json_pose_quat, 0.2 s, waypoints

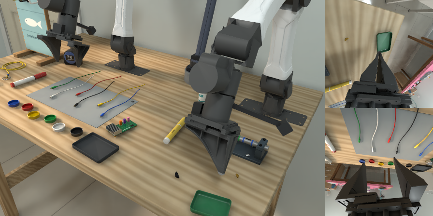R 333 -308 916, 39 0 -92, -30 94 -13, 75. L 464 312 873, 40 0 -92, 92 -2 40, 3. Camera 906 470 1281, -71 -49 -51, -57 82 0
{"right": {"position": [0.333, -0.308, 0.916], "rotation": [0.193, -0.163, 0.967, -0.035], "gripper": 0.075}, "left": {"position": [0.464, 0.312, 0.873], "rotation": [0.141, 0.698, 0.687, 0.145], "gripper": 0.003}}

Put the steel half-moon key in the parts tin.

{"left": {"position": [0.493, 0.312, 0.857], "gripper": 0.000}}
